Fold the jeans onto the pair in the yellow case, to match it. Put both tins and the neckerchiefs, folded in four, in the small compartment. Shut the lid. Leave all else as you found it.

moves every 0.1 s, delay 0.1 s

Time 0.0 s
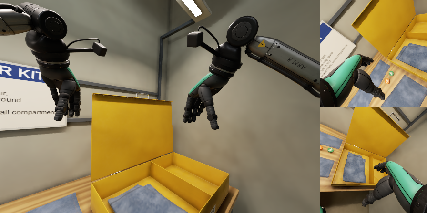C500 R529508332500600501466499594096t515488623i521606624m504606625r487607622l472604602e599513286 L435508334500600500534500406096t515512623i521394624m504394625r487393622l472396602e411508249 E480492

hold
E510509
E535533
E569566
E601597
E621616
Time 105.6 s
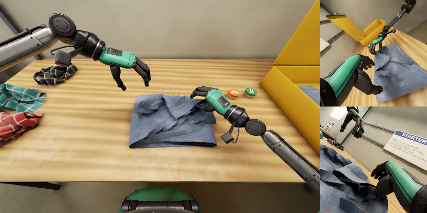C551 R538592337455567559459426553030t515525624i521569625m504569625r488570622l472572610e610581223 L478567331521598502403521492069t515495625i521411625m504411626r487410622l473409609e388539272 E500542

R497502505
hold
hold
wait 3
R498500501t500502500i500498500m500498500r500498500l500498500
R497501503t500504500m500499500r500494500l500494500
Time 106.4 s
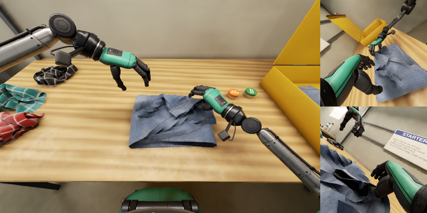C551 R538593339455567559459426553030t515524624i521569625m504569625r488570622l472572610e609583224 L478567331521598502403521492069t515495625i521411625m504411626r487410622l473409609e388539272 E500542

R497501503t500501500m500498500r500497500l500498500
R498500502t500502500i500499500r500495500l500495500
Rt501509498i500495499m500496499r500496500l500496500
Rt500501500i500499500m500499500r500499500l501498500
Rt501506498i500496499m500498499r500498500l501498500
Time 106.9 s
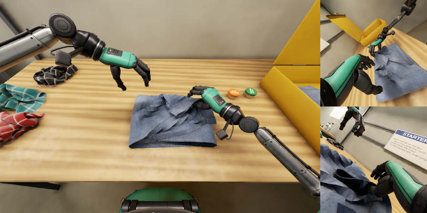C551 R536593340455567559459426553019t515531623i521565625m504566625r488563622l472565610e608584225 L478567331521598502403521492069t515495625i521411625m504411626r487410622l473409609e388539272 E500542

R500500500t500498501i500500501m500499500r500501500l500501500
Rt500501500i500499500m500499500r500498500l500498500
Rt500507499i500497499m500498500
R500500500t500499500i500499500m500501500r500500499l500500499
Rt500505499i500497500m500499500r500498500l500498500
Rt500497502i500501501r500499500l500500499
R500500500t500499500m500501500r500498500l500498500
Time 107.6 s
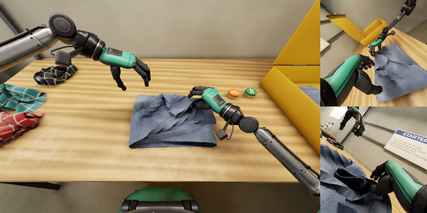C551 R536593340455567559459426553013t515534623i521562625m504564625r488561622l472563609e608584225 L478567331521598502403521492069t515495625i521411625m504411626r487410622l473409609e388539272 E500542

R500501500t500504499i500497499m500499500r500497500l500497500
Rt500502500i500496500m500496500r500499500l500499500
R500501500
Rm500496500
Rt500502500i500497500m500496500r500498500l500498500
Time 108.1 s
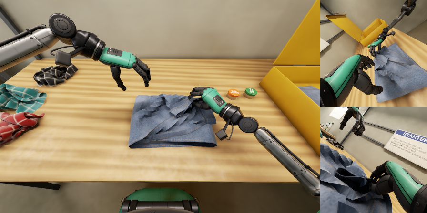C551 R537594340454567559459426553010t515535624i521559625m504560625r488559622l472562609e608583225 L478567331521598502403521492069t515495625i521411625m504411626r487410622l473409609e388539272 E500542

Rt500503499i500498499m500499500r500495500l500495500
R500501500t500501500i500498500m500499500r500498500l500499500
Rt500502500i500499500r500496500l500496500
Rt501509497i499495498m500498499r500497500l500497500
Rt502517494i499491497m500495499l500496500
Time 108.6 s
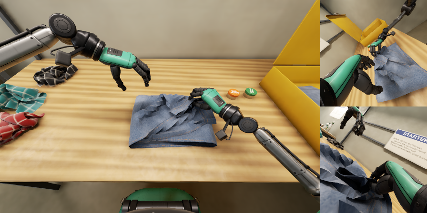C551 R537594340455567559459426553003t515538623i521555625m504558625r488554622l472557609e608583225 L478567331521598502403521492069t515495625i521411625m504411626r487410622l473409609e388539272 E500542

Rt502517493i499491496m500495498r500498500
Rt502515494i500491497
Rt502515494r500499500l500499500
hold
Ri499490496r500499500
Rt502515494m500497499
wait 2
R503495504l500499500
R507491508t502516494
R509489510
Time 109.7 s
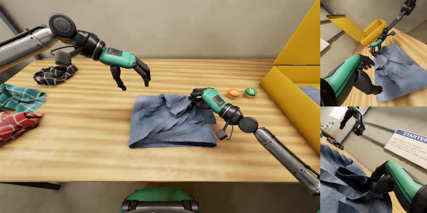C551 R537593341454567559459426553000t515540623i521556625m504555624r488552622l472553609e609583226 L478567331521598502403521492069t515495625i521411625m504411626r487410622l473409609e388539272 E500542

R509489510m501496499
R509489509r500499500
R509488509i499489496
R509489509
R509490509
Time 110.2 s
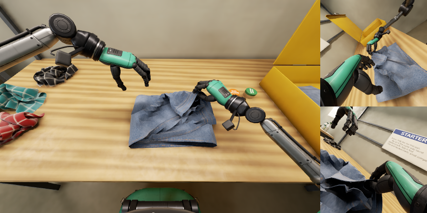C551 R542587346454567559459426553000t515541623i520556625m504555625r488551622l472553609e610581230 L478567331521598502403521492069t515495625i521411625m504411626r487410622l473409609e388539272 E500542

R506494506
R502496502
hold
hold
hold
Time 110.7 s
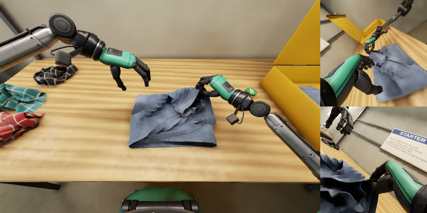C551 R544585348454567559459426553000t515540623i520556625m504555625r488551622l472553609e611580232 L478567331521598502403521492069t515495625i521411625m504411626r487410622l473409609e388539272 E500542

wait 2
R504500504496499501500
R509499509491498502500
R511499511489498501500
R510499510489498501500
R509500509489498501500
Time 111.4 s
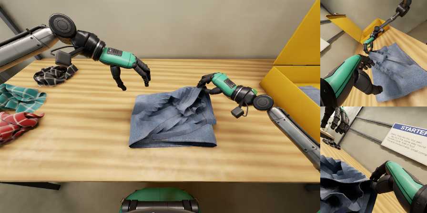C551 R547585351452573549458432561000t515540623i520556625m504555625r488551622l472553609e612578237 L478567331521598502403521492069t515495625i521411625m504411626r487410622l473409609e388539272 E500542

R509500509489498501500
R509500508489498502500i500489496
R508500508489498502500t502517493
R507500508490498501500m500496498l500499500
R507501508490498501500
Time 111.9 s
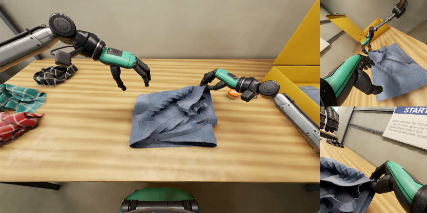C551 R551585355448580531458445572000t515540623i521556625m504555625r488551622l472553609e612575246 L478567331521598502403521492069t515495625i521411625m504411626r487410622l473409609e388539272 E500542

R507502507489500503500i499489496
R507503506488501504500
R507503506488502505500
R506504506488502505500m500496498r500499500
R506506506488502505500
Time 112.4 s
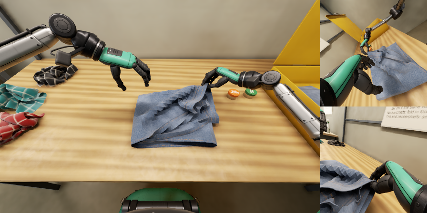C551 R555587358442580514462458582000t515540623i521555625m504555625r488551622l472552609e611574252 L478567331521598502403521492069t515495625i521411625m504411626r487410622l473409609e388539272 E500542

R505508506487502505500
R505508505487502505500
R505508505488502505500
R505509504488502505500
R504509503489502504500
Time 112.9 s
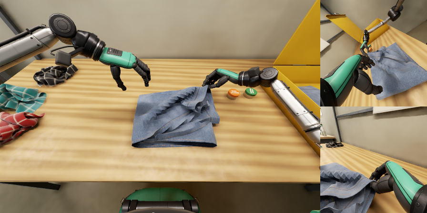C551 R557592360434575497468475591000t515540623i521555625m504555625r488550622l472552609e608573258 L479567331521598502403521492069t515495625i521411625m504411626r487410622l473409609e388539272 E500542

R503506502493502502500
R501502501
hold
hold
hold
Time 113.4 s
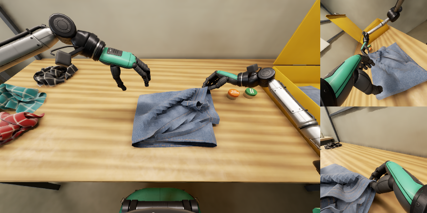C551 R558594361432573492470482594000t515540623i521555625m504555625r488550622l472552609e607573259 L479567331521598502403521492069t515495625i521411625m504411626r487410622l473409609e388539272 E500542

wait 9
R501503501
R501507502
Rt502512496i500492497m500497499r500502500l500502500
Rt501502499i500499499m500501500r500507500l500506501
R501499500t500494501i500505500m500506500r500510500l501508500
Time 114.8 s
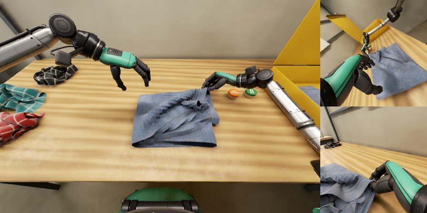C551 R558596362432573492470482594000t515540623i521555625m504555625r488551622l472553609e606574260 L479567331521598502403521492069t515495625i521411625m504411626r487410622l473409609e388539272 E500542

Rt500492501i500506500m500506500r500509500l500508500
Rt500492501i500506500r500506500l500506500
Rt500496500i500502500l500504500
Rt500499500
Rt500498500i500502500m500503500r500503500l500504500
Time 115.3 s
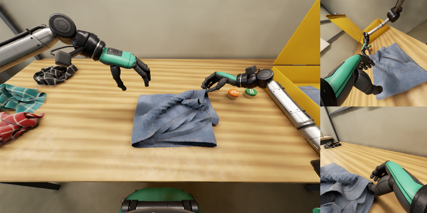C551 R558595362432573492470482594014t515532624i521561625m504561625r488561622l472563609e606574260 L478567331521598502403521492069t515495625i521411625m504411626r487410622l473409609e388539272 E500542

R501499500r500503500
Rt500498500i500503500m500503500r500503500l500503500
R502499499t500496500i500505500m500504500r500504500l500504500
R503498499t500497500i500503500r500503500l500503500
R505496498501500497500t500497500i500503500m500503500r500503500l500503500
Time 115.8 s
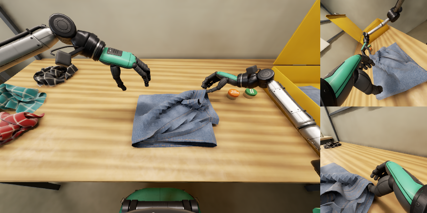C551 R559595362432573492470482594024t515528624i521566625m504566625r488567622l472569609e607574260 L478567331521598502403521492069t515495625i521411625m504411626r487410622l473409609e388539272 E500542

R508493498502501493500t500497500i500502500m500503500r500502500l500502500
R512490497503501491500r500502500
R514487496503501491500i500502500r500502500l500502500
R513486497503502491500
R509486497503502491500t501499500
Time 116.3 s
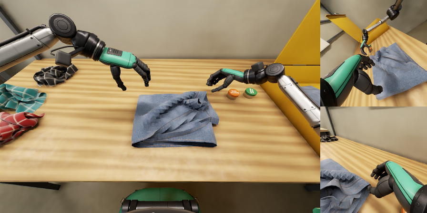C551 R565590360444583498470482594029t514525624i521569625m504569625r488570622l472572609e612569257 L478567331521598502403521492069t515495625i521411625m504411626r487410622l473409609e388539272 E500542

R502486495503502490500e512486494
R497486492504502489500m500501500e513485492
R493486487504502488500
R490486482504502488500t500499500i500501500r500501500l500501500
R488487478504502489500
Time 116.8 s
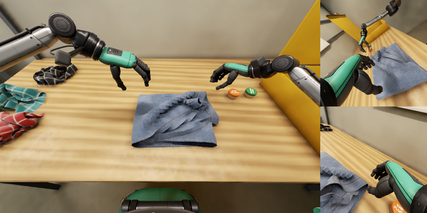C551 R564583355462592506470482594031t515524624i521570625m504570625r488570622l472572609e619561252 L479567331521598502403521492069t515495625i521411625m504411626r487410622l473409609e388539272 E500542

R487488477505502489500
R487490477505502488500
R487493478504502489500
R488498479503501491500
R488502481502501493500
